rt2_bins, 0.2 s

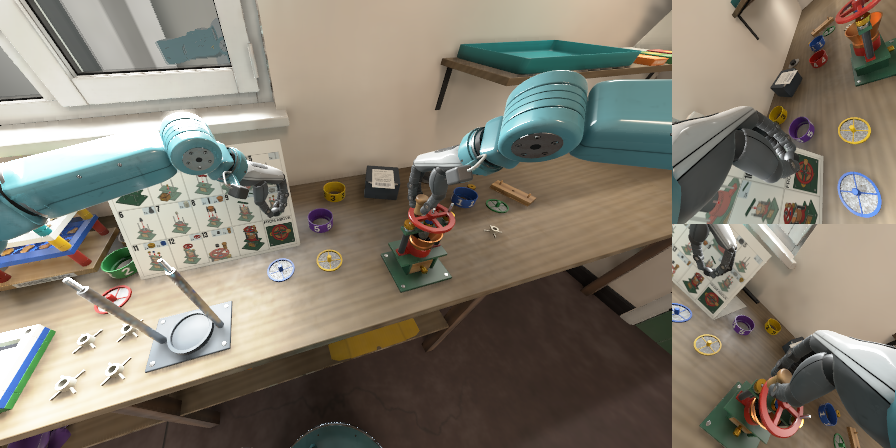R 509 -168 237, 0 0 -100, 94 34 1, 9, tips 15 32 124, 24 56 126, 6 57 125. L 564 144 176, 1 1 -100, -83 56 0, 10, tips 15 -32 125, 24 -58 126, 6 -57 125. Base. Head 0 45. Camera 166 0 522, 71 0 -71, 0 -100 0

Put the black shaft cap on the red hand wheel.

0 139 99 141 127 128 122 255 128 128 128 128 128 128 128 128 128 129 95 144 128 129 143 255 128 128 128 128 128 128 128 128 128 128 128 128 128 128
